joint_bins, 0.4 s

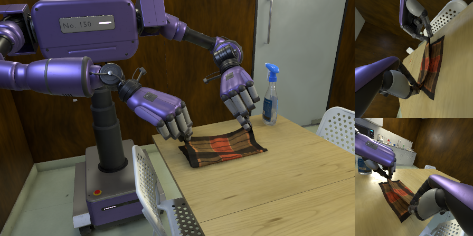R joints 84 8 -92 83 47 -39 65, 803 267 819, 0 40 -92, 82 52 22, 0, tips 27 68 216, 29 94 218, 12 79 110, -18 75 98, -39 73 89. L joints 25 64 -24 117 38 -48 -1, 803 535 819, 47 28 -84, -76 61 -22, 0, tips 24 -71 219, 29 -94 221, 11 -78 110, -17 -75 98, -39 -73 89. Torso joints 366. Camera 1632 -2 1272, -88 26 -40, 31 95 -6

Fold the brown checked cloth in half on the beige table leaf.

122 130 126 135 115 127 138 0 128 128 128 128 128 128 128 128 128 128 128 128 128 128 128 114 131 130 131 119 135 135 0 128 128 128 128 128 128 128 128 128 128 128 128 128 128 128 129
